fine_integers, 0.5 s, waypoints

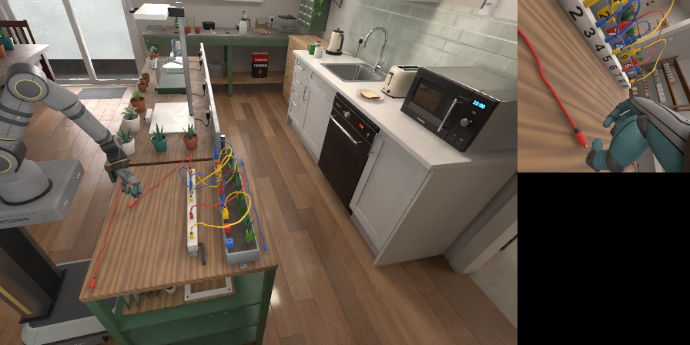R 382 -8 847, -26 -32 -91, 78 -63 0, 12, tips 15 22 91, 14 57 91, 6 37 62. Base. Camera 665 -833 1595, 22 75 -63, 97 -24 6
38153,-781,84696,26210,12600,-5635,1237,1479,2203,9067,1421,5723,9145,558,3678,6198,0,0,0

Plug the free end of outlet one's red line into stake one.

37754,-1207,80159,26222,12595,-5614,1251,1484,2185,9079,1404,5786,9139,559,3688,6187,-3,6,1
